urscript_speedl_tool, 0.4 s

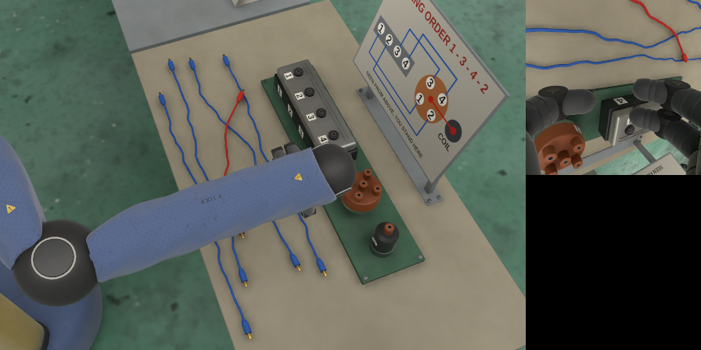R 56 1058 628, -15 85 51, -37 -53 77, 33, tips 0 -29 159, 15 27 160, -15 27 160. Base. Camera 1251, -1 85 52, 100 1 0

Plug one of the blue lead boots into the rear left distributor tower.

speedl(in_tool([0.045, -0.065, -0.005, 0.13, 0.12, 0.69]), a=5)
rq_move(199)
set_thumb([0.000, 0.000, 0.000])
set_index([0.000, 0.000, 0.000])
set_middle([0.000, 0.000, 0.000])
set_base([0.000, 0.000, 0.000])
